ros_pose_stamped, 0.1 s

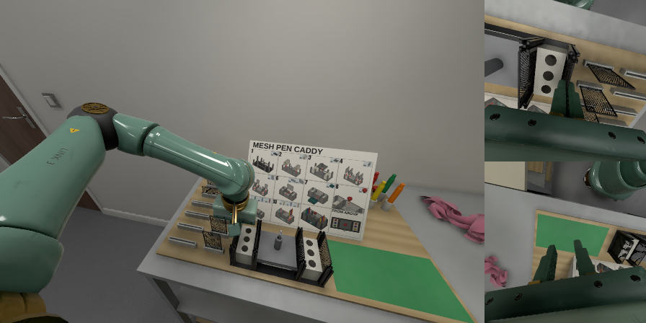R 434 -327 281, -1 0 -100, -58 81 0, 29. L 404 162 109, 1 0 -100, -18 98 0, 2. Base. Camera 150 35 547, 76 33 -56, 39 -92 0
right_pose: {position: {x: 0.4338, y: -0.3272, z: 0.2807}, orientation: {x: 0.304, y: -0.953, z: 0.000, w: 0.005}}
right_gripper: {position: 0.0291}
left_pose: {position: {x: 0.4042, y: 0.1623, z: 0.1088}, orientation: {x: -0.092, y: 0.996, z: 0.000, w: 0.004}}
left_gripper: {position: 0.0020}
base: {forward: 0.0000, left: 0.0000, turn_left: 0.000}

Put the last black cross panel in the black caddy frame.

right_pose: {position: {x: 0.4339, y: -0.3273, z: 0.2805}, orientation: {x: 0.304, y: -0.953, z: 0.000, w: 0.005}}
left_pose: {position: {x: 0.4033, y: 0.1618, z: 0.1044}, orientation: {x: -0.092, y: 0.996, z: -0.001, w: 0.006}}
left_gripper: {position: 0.0001}
base: {forward: 0.0000, left: 0.0001, turn_left: 0.000}
